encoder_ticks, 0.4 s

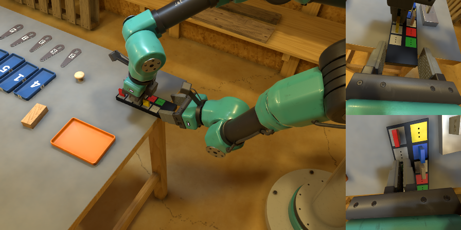R joints -11 71 44 146 -61 52, 829 -24 855, 22 -13 -97, -47 -89 1, 5. L joints -1 58 102 156 44 -11, 729 11 849, 83 -44 -34, -47 -88 0, 60. Camera 711 621 1545, 1 -64 -77, -100 -1 0
1925,2860,2547,3713,1359,2640,5,2035,2705,3214,3820,2544,1922,60

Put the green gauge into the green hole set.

1919,2845,2544,3718,1340,2633,0,2035,2705,3214,3820,2543,1922,48
